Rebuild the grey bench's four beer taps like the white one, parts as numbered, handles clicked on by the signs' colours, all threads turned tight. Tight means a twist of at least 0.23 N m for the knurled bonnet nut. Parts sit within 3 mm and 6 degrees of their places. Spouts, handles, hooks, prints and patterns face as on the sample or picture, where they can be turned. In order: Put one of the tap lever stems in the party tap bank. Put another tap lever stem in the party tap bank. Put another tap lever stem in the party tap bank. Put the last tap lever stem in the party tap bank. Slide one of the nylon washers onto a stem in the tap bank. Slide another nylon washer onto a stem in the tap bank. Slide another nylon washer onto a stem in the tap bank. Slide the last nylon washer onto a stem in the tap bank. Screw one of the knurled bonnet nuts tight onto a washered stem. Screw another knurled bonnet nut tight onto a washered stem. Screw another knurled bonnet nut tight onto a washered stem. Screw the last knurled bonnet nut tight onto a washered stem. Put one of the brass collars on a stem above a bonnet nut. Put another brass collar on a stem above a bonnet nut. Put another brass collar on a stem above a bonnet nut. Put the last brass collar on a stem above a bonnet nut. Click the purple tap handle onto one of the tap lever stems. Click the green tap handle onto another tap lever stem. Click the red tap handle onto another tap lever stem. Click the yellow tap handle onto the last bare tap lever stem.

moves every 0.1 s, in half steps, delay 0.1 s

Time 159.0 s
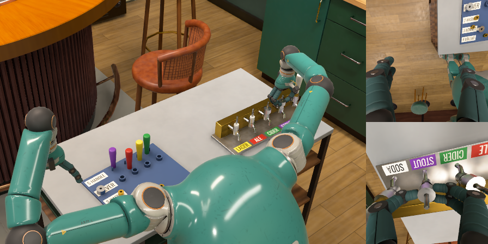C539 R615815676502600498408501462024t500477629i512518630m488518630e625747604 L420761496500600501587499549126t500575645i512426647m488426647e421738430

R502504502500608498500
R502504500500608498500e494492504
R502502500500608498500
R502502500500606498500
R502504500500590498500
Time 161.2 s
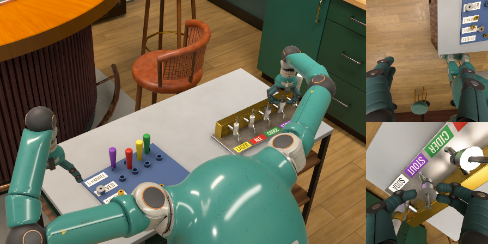C539 R616815677501600500401501486035t500473630i512525630m488524630e626746604 L420761497500600501587499549126t500575645i512426647m488426647e421738430

R500500500500394500500
R500502500500394500500
R500500500500394500500t500505500i500496500m500495500
R500500500500394500500i500495500
R500500500500398500500t500505500m500495500
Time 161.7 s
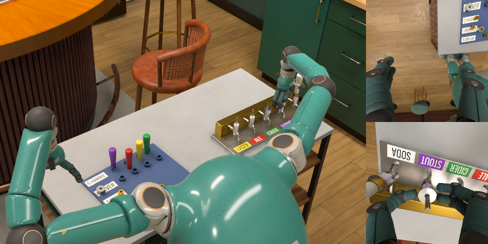C539 R616815677501600500450500414033t500475630i512525630m488524631e627747604 L420761497500600501587500549126t500575645i512426647m488426647e421738430

R500500500500412500500t500498500i500495500m500495500
R498500500500432500500i500495500m500500499
R500500498500464500500i500495500
R500500500t500501499i500499500m500499499
R500500502500498500500t500505498i500498499m500496499
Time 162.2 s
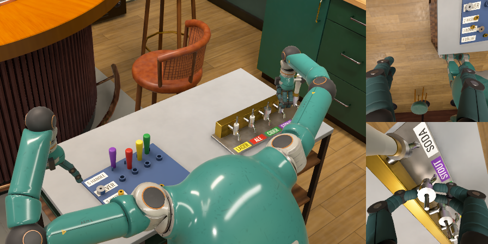C539 R616815676501600500518500402027t500475630i512518631m488520630e627747603 L420761496500600501587499549126t500575645i512426647m488426647e421738430

R500500502500502500500t500507497i500497498m500494498
R500500500500514500500t500505498m500495499e498492500
R500500500500534500500t500505498i500496498
R500500500500566500500m500495498
R500500500500592500500
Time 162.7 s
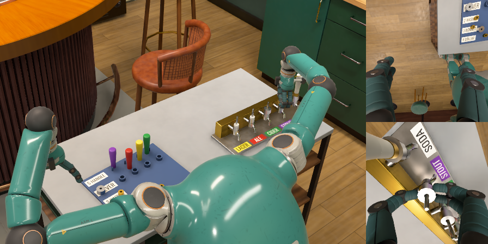C539 R616815677501600500506500400025t500477629i512518630m488519631e627747604 L420761497500600501587500549126t500575645i512426647m488426647e421738430

R500500500500604500500
R500500502500606500500
R500500502500606500500
R500500502500606500500m500494498
R502500502500606500500t500506497i500495497m500493497
